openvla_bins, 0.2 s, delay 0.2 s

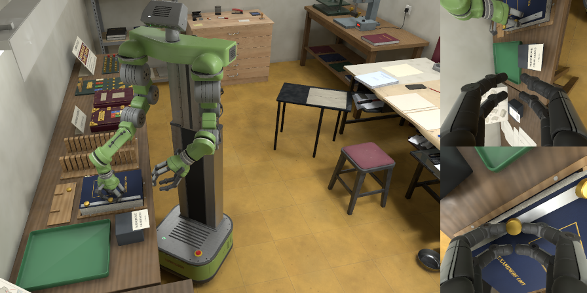R -502 244 1660, 3 78 63, -96 -15 23, 19, tips 19 -17 131, 18 19 131, -18 9 127, -18 -9 127. L -243 144 1397, -73 63 29, 66 53 53, 20, tips 18 18 147, 18 -18 146, -18 -18 146, -18 18 147. Base. Camera 1208, -1 -81 -58

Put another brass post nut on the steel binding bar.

127 128 128 129 118 122 43 128 126 129 128 131 129 128 129 128 128 126 128 128 128 128 128 128 128 40 128 128 128 128 128 128 128 128 128 128 128 128 128 128 128
